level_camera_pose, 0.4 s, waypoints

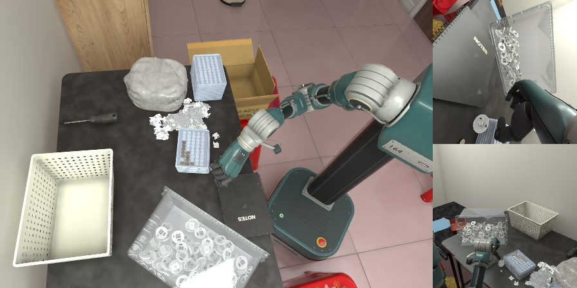R 85 882 394, -57 81 10, -23 -5 -97, 24, tips 16 18 107, 17 70 108, 6 43 74, -10 40 66, -22 39 60. Camera 949, 9 87 49, 100 -10 0
R521721349443581510477495403024t500500500i500500500m500500500r500500500l500500500

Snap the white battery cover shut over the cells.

R522721351440580506485496401012t501507498i501495499m500500499r500500499l501500499
